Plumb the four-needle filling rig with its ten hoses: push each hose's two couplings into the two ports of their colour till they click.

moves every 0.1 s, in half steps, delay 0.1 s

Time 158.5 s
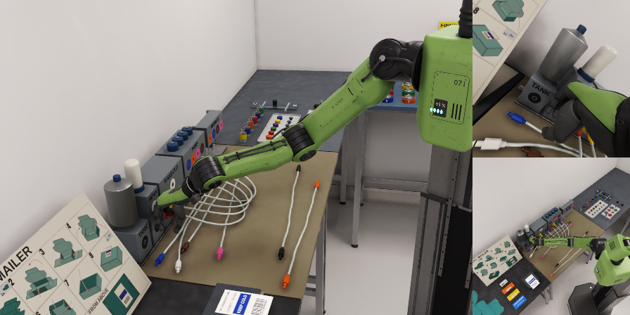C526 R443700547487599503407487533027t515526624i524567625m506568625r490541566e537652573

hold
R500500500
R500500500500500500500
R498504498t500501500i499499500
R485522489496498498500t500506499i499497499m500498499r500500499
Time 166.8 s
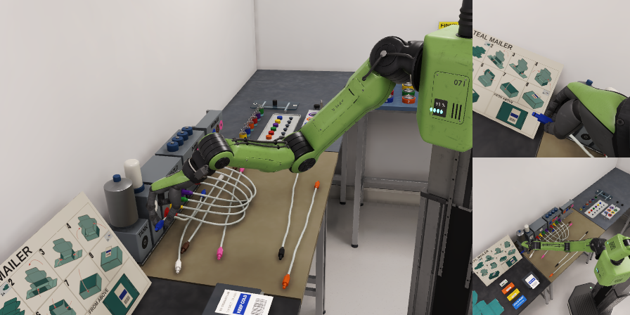C526 R446667510478595477406485529008t514535624i524558625m507556625r490542556e534651558

R538386446479498513500
R545384453479498513500
R551384459479498513500
R556386466479496513500
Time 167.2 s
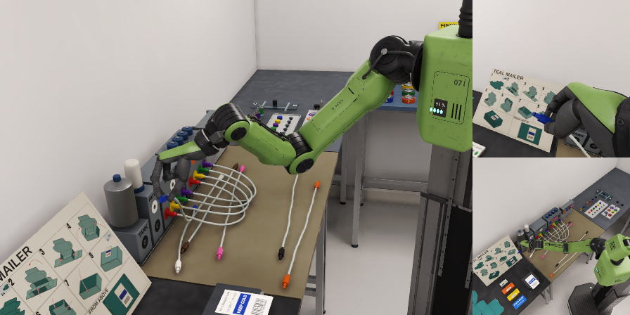C526 R454642498470588463407480530008t514535624i524558625m507556625r490542556e532650553

R562388472479496513500
R570390479477496512500
R575392485475496512500
R581400491475496512500
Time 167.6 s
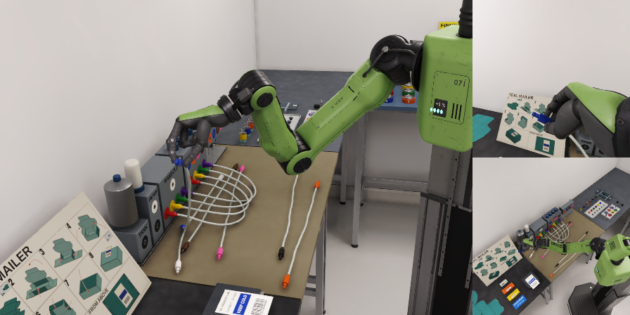C526 R467617492462577449408476532008t514535624i524558625m507556625r490542556e530647547

R580408499477496512500
R566428502481496511500
R548452503487496507500
R526478502494498504500
